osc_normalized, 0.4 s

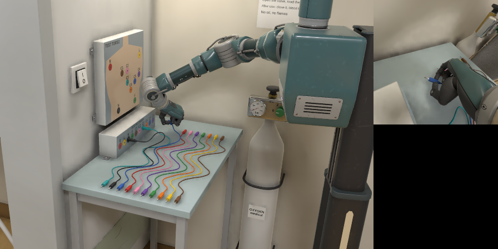R 471 -525 33, 15 -32 -94, -91 -42 0, 0, tips 17 35 106, 19 55 108, 6 45 62, -10 42 56, -22 42 51. Base. Camera 223 1074 656, 11 -93 -36, -99 -13 4

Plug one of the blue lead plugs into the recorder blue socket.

[0.002, 0.062, 0.174, -0.022, -0.038, 0.439, 0.99, 0.000, 0.000, 0.000, 0.000, 0.000, 0.000, 0.000, 0.000, 0.000, 0.000, 0.000, 0.000, 0.000, 0.000, 0.000, 0.000, 0.000, 0.000]
